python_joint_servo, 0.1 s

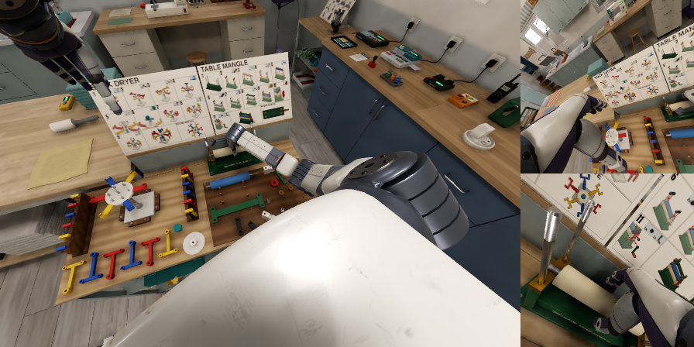R joints 28 21 -23 70 6 -60 39, 651 -305 99, 0 -1 -100, 94 -35 0, 55, tips 15 11 125, 24 82 126, 6 82 126, -10 40 61, -22 39 55. L joints 105 18 -78 94 69 -96 73, 563 -5 568, 0 0 -100, -100 0 0, 96, tips 15 12 123, 21 -106 124, 4 -106 125, -13 -107 122, -28 -104 102. Torso joints 911. Base. Head -39 57. Camera 104 -44 783, 42 -34 -84, -63 -78 0
right.servo_j([0.481, 0.369, -0.398, 1.222, 0.098, -1.050, 0.683])
right.gripper.move(0.055)
right.move_thumb(0.015, 0.011, 0.125)
right.move_index(0.024, 0.082, 0.126)
right.move_middle(0.006, 0.082, 0.126)
right.move_ring(-0.010, 0.040, 0.061)
right.move_little(-0.022, 0.039, 0.055)
left.servo_j([1.832, 0.308, -1.359, 1.645, 1.211, -1.680, 1.277])
left.gripper.move(0.096)
left.move_thumb(0.015, 0.012, 0.123)
left.move_index(0.021, -0.106, 0.124)
left.move_middle(0.004, -0.106, 0.125)
left.move_ring(-0.013, -0.107, 0.122)
left.move_little(-0.028, -0.104, 0.102)
torso.move(0.911)
base.move(0.000, 0.000, 0.000)
head.move(-0.676, 0.999)

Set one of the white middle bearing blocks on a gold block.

right.servo_j([0.486, 0.383, -0.400, 1.261, 0.111, -1.087, 0.684])
right.move_index(0.024, 0.081, 0.126)
right.move_ring(-0.010, 0.040, 0.062)
right.move_little(-0.021, 0.039, 0.059)
left.servo_j([1.833, 0.308, -1.358, 1.644, 1.212, -1.682, 1.277])
torso.move(0.910)
head.move(-0.678, 0.998)
